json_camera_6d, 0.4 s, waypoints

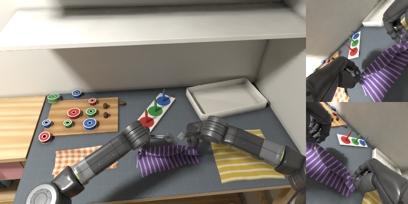R 153 167 989, -1 75 67, -24 -65 72, 2, tips 16 39 123, 21 53 125, 4 58 124, -12 52 122, -28 90 109. L -34 178 973, -1 75 66, -3 66 -75, 0, tips 16 -48 121, 21 -61 125, 5 -59 124, -12 -58 121, -27 -70 109. Base. Camera 855, 1 -74 -67
{"right": {"position": [0.153, 0.167, 0.989], "rotation": [-0.970, 0.155, -0.185, -0.241, -0.647, 0.723], "gripper": 0.002, "thumb": [0.016, 0.039, 0.123], "index": [0.021, 0.053, 0.125], "middle": [0.004, 0.058, 0.124], "ring": [-0.012, 0.052, 0.122], "little": [-0.028, 0.090, 0.109]}, "left": {"position": [-0.034, 0.178, 0.973], "rotation": [0.999, 0.029, -0.021, -0.035, 0.662, -0.748], "gripper": 0.000, "thumb": [0.016, -0.048, 0.121], "index": [0.021, -0.061, 0.125], "middle": [0.005, -0.059, 0.124], "ring": [-0.012, -0.058, 0.121], "little": [-0.027, -0.070, 0.109]}, "base": [0.000, 0.000, 0.000]}

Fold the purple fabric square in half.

{"right": {"position": [0.151, 0.166, 1.023], "rotation": [-0.973, 0.155, -0.173, -0.232, -0.650, 0.724], "gripper": 0.000, "thumb": [0.016, 0.047, 0.120], "index": [0.021, 0.046, 0.123], "middle": [0.004, 0.058, 0.124], "ring": [-0.013, 0.052, 0.122], "little": [-0.028, 0.090, 0.109]}, "left": {"position": [-0.037, 0.178, 1.008], "rotation": [0.999, 0.029, -0.031, -0.042, 0.665, -0.745], "gripper": 0.000, "thumb": [0.016, -0.053, 0.119], "index": [0.021, -0.056, 0.123], "middle": [0.005, -0.058, 0.123], "ring": [-0.012, -0.058, 0.121], "little": [-0.028, -0.070, 0.109]}, "base": [0.000, 0.000, 0.000]}
